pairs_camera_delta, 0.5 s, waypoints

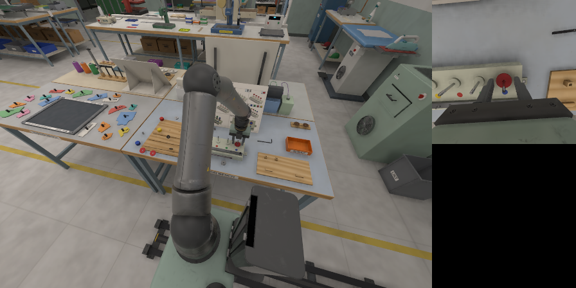R 131 -9 889, 0 64 77, 97 17 -14, 44. Base. Camera 736, 0 -64 -77

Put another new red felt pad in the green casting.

position x=-43 y=-2 z=-51 rotation rx=+0.7 ry=+0.6 rz=+0.2 grip=+7
